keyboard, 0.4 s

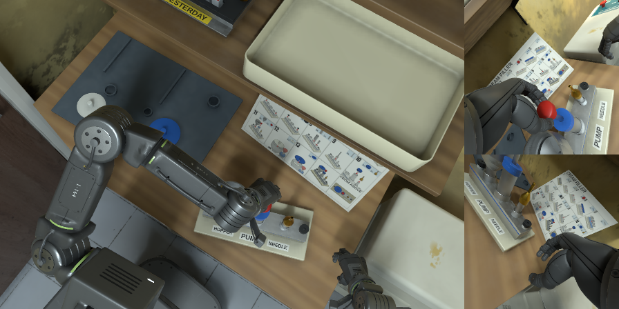R 334 1124 87, 0 100 0, -4 0 100, 33, tips 13 17 104, 20 62 105, 5 62 105, -8 34 55, -18 32 50. L 127 1007 230, 0 100 0, -76 0 -65, 29, tips 13 -18 104, 20 -60 105, 5 -60 105, -8 -35 48, -18 -34 43. Base. Camera 1251, 5 94 33, 100 -5 0

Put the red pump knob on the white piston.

L> f6 x15
